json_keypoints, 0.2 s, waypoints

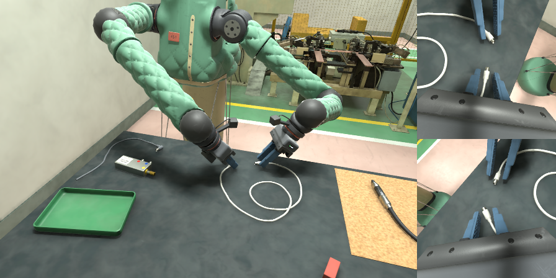R 688 445 21, -51 35 -79, 56 83 0, 28. L 633 537 20, 24 -54 -80, -91 -41 0, 28. Camera 1392 645 534, -80 -32 -51, -38 92 2
{"right": {"points": [748.6, 402.9, 115.3, 674.0, 424.9, 20.8, 701.1, 464.5, 20.9]}, "left": {"points": [603.4, 602.3, 116.6, 610.8, 527.4, 20.1, 654.6, 547.0, 20.1]}}

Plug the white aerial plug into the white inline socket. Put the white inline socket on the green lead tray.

{"right": {"points": [747.0, 404.1, 112.2, 672.3, 426.0, 17.7, 699.3, 465.7, 17.8]}, "left": {"points": [604.2, 600.3, 113.8, 611.6, 525.5, 17.2, 655.4, 545.1, 17.4]}}
